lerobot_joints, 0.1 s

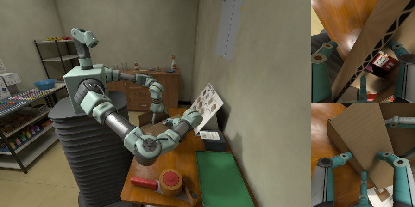R joints 50 50 -50 92 -107 107 128, 445 -214 122, -24 63 -74, 67 66 35, 65, tips 0 -40 147, 36 24 147, -33 21 145. L joints 76 4 -86 100 -143 116 48, 407 -67 112, 0 0 -100, 99 -14 0, 134, tips 0 74 147, 65 -37 147, -65 -38 147. Torso joints 348. Base. Camera 182 -881 662, 23 87 -44, 96 -27 -3
{"right_j1.pos": 49.9, "right_j2.pos": 50.0, "right_j3.pos": -49.7, "right_j4.pos": 91.7, "right_j5.pos": -107.1, "right_j6.pos": 107.1, "right_j7.pos": 127.7, "right_grip.pos": 46, "right_thumb_x.pos": 0.0, "right_thumb_y.pos": -39.7, "right_thumb_z.pos": 146.9, "right_index_x.pos": 35.9, "right_index_y.pos": 24.4, "right_index_z.pos": 146.7, "right_middle_x.pos": -32.7, "right_middle_y.pos": 21.3, "right_middle_z.pos": 145.4, "left_j1.pos": 75.7, "left_j2.pos": 4.5, "left_j3.pos": -86.4, "left_j4.pos": 100.0, "left_j5.pos": -142.5, "left_j6.pos": 115.9, "left_j7.pos": 47.6, "left_grip.pos": 94, "left_thumb_x.pos": 0.0, "left_thumb_y.pos": 74.2, "left_thumb_z.pos": 146.8, "left_index_x.pos": 64.8, "left_index_y.pos": -37.4, "left_index_z.pos": 146.5, "left_middle_x.pos": -65.3, "left_middle_y.pos": -37.6, "left_middle_z.pos": 146.5, "t1.pos": 348.4, "forward.pos": 0.0, "left.pos": 0.0, "turn_left.pos": 0.0}

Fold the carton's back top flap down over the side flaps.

{"right_j1.pos": 47.8, "right_j2.pos": 49.6, "right_j3.pos": -51.3, "right_j4.pos": 91.7, "right_j5.pos": -109.2, "right_j6.pos": 104.9, "right_j7.pos": 127.4, "right_grip.pos": 47, "right_thumb_x.pos": 0.0, "right_thumb_y.pos": -40.4, "right_thumb_z.pos": 146.5, "right_index_x.pos": 37.4, "right_index_y.pos": 20.8, "right_index_z.pos": 148.0, "right_middle_x.pos": -34.7, "right_middle_y.pos": 20.5, "right_middle_z.pos": 146.6, "left_j1.pos": 75.6, "left_j2.pos": 4.5, "left_j3.pos": -86.7, "left_j4.pos": 100.1, "left_j5.pos": -142.3, "left_j6.pos": 116.1, "left_j7.pos": 47.5, "left_grip.pos": 94, "left_thumb_x.pos": 0.0, "left_thumb_y.pos": 73.2, "left_thumb_z.pos": 146.9, "left_index_x.pos": 64.8, "left_index_y.pos": -37.5, "left_index_z.pos": 146.5, "left_middle_x.pos": -66.0, "left_middle_y.pos": -36.3, "left_middle_z.pos": 146.6, "t1.pos": 348.0, "forward.pos": 0.1, "left.pos": 0.0, "turn_left.pos": 0.0}
